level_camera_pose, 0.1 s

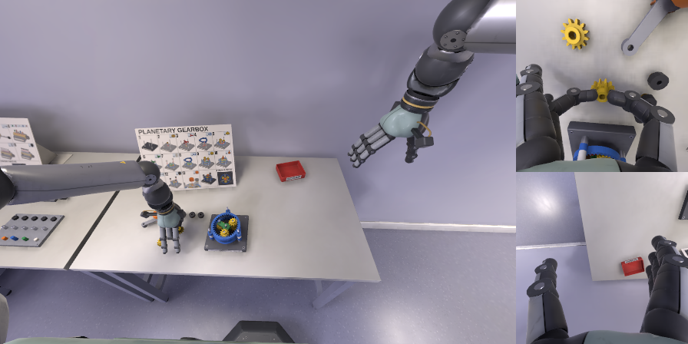R 337 353 385, 0 100 0, -100 0 2, 126, tips 0 -75 145, 23 74 147, 0 74 147, -23 74 147. L -314 713 355, 0 100 -3, 3 3 100, 11, tips 0 16 128, 23 -85 143, 0 -13 130, -23 -80 144. Base. Camera 749, 0 73 68, 100 0 0
R584588346500600500400500502126t500500500i500500500m500500500r500500500 L421678339500600497503503600011t500500500i500500500m500500500r500500500 B500500500

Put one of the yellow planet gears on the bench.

L421684339500600497503503600000t500495498m500509496
